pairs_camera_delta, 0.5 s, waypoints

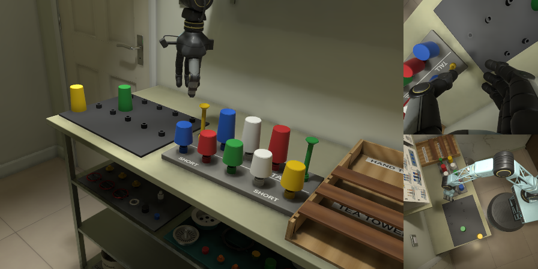R -39 -162 1111, -8 87 48, -18 -49 85, 58, tips 0 -42 176, 30 39 178, 0 40 178, -30 39 178. Camera 540, 6 -90 -44

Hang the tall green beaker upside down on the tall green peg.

position x=-154 y=-37 z=+122 rotation rx=+0.2 ry=-0.1 rz=-0.7 grip=+1 thumb thumb_x=+0 thumb_y=+1 thumb_z=-1 index index_x=+0 index_y=+0 index_z=+0 middle middle_x=+0 middle_y=+0 middle_z=+0 ring ring_x=+0 ring_y=+0 ring_z=+0
